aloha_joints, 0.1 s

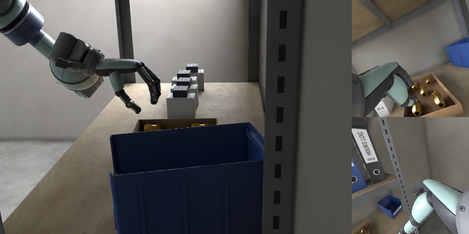R joints 95 48 -51 141 -113 86 -62, 423 -61 1345, 26 70 -66, 96 -23 14, 96, tips 15 -12 123, 21 106 124, 4 106 125, -13 107 122. L joints -2 41 -4 138 -15 -95 73, 465 413 1035, 45 22 -87, -50 -74 -45, 26, tips 15 -25 125, 21 -66 126, 4 -67 125, -12 -67 122. Torso joints 484. Camera 1270 -99 1335, -76 56 -33, 61 79 -5
[-0.033, 0.714, -0.063, 2.412, -0.262, -1.652, 1.267, 0.27, 0.015, -0.025, 0.125, 0.021, -0.066, 0.126, 0.004, -0.067, 0.125, -0.012, -0.067, 0.122, 1.658, 0.831, -0.893, 2.460, -1.971, 1.509, -1.076, 1.00, 0.015, -0.012, 0.123, 0.021, 0.106, 0.124, 0.004, 0.106, 0.125, -0.013, 0.107, 0.122, 0.484]

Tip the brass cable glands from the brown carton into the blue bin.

[0.010, 0.702, -0.260, 2.387, -0.467, -1.701, 1.211, 0.16, 0.016, -0.036, 0.122, 0.021, -0.060, 0.124, 0.004, -0.064, 0.124, -0.012, -0.065, 0.122, 1.657, 0.831, -0.893, 2.459, -1.971, 1.509, -1.077, 1.00, 0.015, -0.012, 0.123, 0.021, 0.106, 0.124, 0.004, 0.106, 0.125, -0.013, 0.107, 0.122, 0.484]
